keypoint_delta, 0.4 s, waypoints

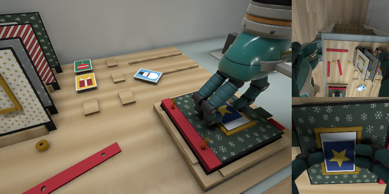R 148 199 177, 1 100 -1, -93 0 -38, 44, tips 0 -33 130, 12 29 131, -12 29 130. L -385 -110 -44, 0 100 1, -38 -1 93, 126, tips 0 75 145, 12 -74 147, -12 -74 147. Base. Head -22 42. Camera 244, 0 67 74, 100 0 0

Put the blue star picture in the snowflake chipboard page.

R500483500505500502496500498t500498504i500503500m500503500 L500500500 B500500500 E500500
